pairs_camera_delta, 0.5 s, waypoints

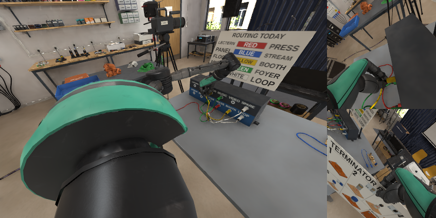R 631 167 -122, 3 79 62, 41 -57 71, 0, tips 15 40 125, 21 53 126, 4 51 123, -13 48 122, -27 49 108. L 262 -87 663, 19 78 59, 78 24 -58, 0, tips 12 -41 125, 25 -54 127, 6 -52 126, -10 -41 58, -21 -40 53. Base. Head 69 37. Camera 480, -9 -77 -63

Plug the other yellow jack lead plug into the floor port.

R: position x=+2 y=-1 z=+2 rotation rx=+0.0 ry=-0.1 rz=+0.1 thumb thumb_x=-2 thumb_y=+33 thumb_z=-17 index index_x=-3 index_y=-24 index_z=-13 middle middle_x=+1 middle_y=-5 middle_z=-3 ring ring_x=+1 ring_y=-5 ring_z=-3 | L: position x=-4 y=+2 z=-3 rotation rx=+0.3 ry=+0.7 rz=-0.3 grip=+32 thumb thumb_x=+3 thumb_y=+19 thumb_z=+0 index index_x=-1 index_y=-16 index_z=-1 middle middle_x=+0 middle_y=-19 middle_z=-1 ring ring_x=+0 ring_y=+1 ring_z=+5 little little_x=+0 little_y=+1 little_z=+6 | base forward=+1 left=+0 turn_left=-0.1 | head pan=-0.1 tilt=+0.0
